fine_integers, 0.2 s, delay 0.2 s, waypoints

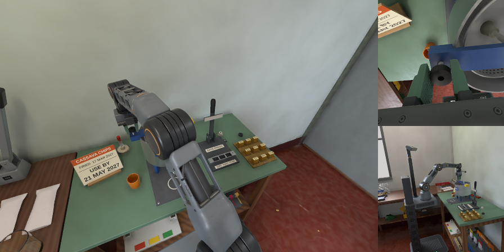R 609 112 282, -1 1 -100, -2 -100 -1, 29. Base. Head -27 40. Camera 16 128 749, 68 -35 -64, -45 -89 0
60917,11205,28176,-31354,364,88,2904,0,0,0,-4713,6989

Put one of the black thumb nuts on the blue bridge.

60867,11218,27914,-31323,528,-32,0,107,0,-2,-4628,7003
